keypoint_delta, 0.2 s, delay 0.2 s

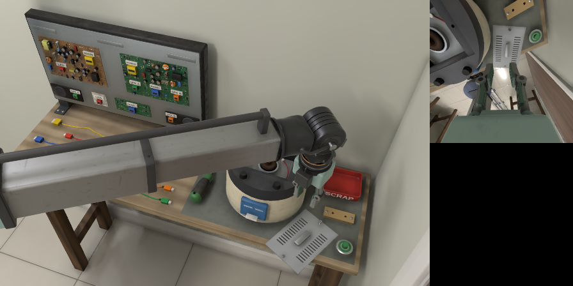R 213 818 588, 3 100 5, 74 1 -67, 32. Base. Camera 986, 0 73 68, 100 0 0

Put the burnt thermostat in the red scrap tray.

R446456588502500505508499513 B500500500
